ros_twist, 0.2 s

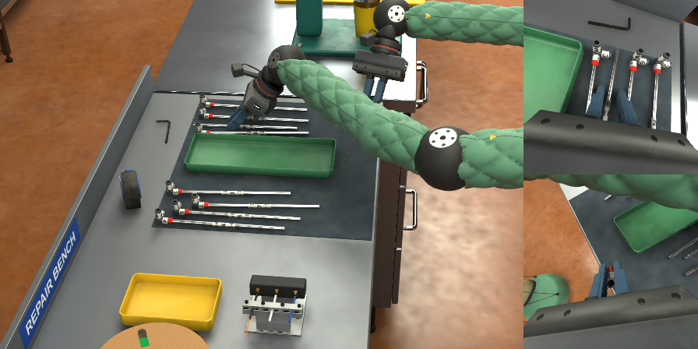R 855 432 980, -30 58 -76, 89 46 0, 13. L 1111 629 898, 45 46 -77, 72 -70 1, 24. Camera -308 1536 1990, 66 -46 -60, -60 -80 -5

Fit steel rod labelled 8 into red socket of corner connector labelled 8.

right_twist: {linear: {x: 0.000, y: 0.001, z: 0.000}, angular: {x: 0.00, y: 0.00, z: 0.00}}
right_gripper: {position: 0.000}
left_twist: {linear: {x: -0.001, y: 0.003, z: -0.001}, angular: {x: 0.00, y: 0.00, z: 0.00}}
left_gripper: {position: 0.024}
